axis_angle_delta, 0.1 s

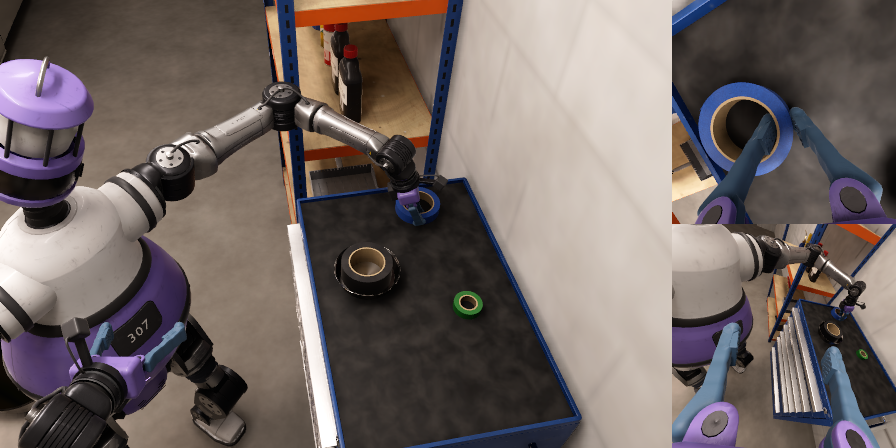R 365 -71 1279, -43 79 -44, 85 52 10, 100. L 471 630 984, 27 19 -94, 56 -83 0, 16. Camera 858 -259 2003, -39 55 -74, 82 57 -1

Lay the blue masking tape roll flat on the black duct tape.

right position: 0.0 0.0 0.0
left position: 0.0 0.0 1.2; rotation: 0.30 -0.94 0.14 0.1; gripper: 0.0
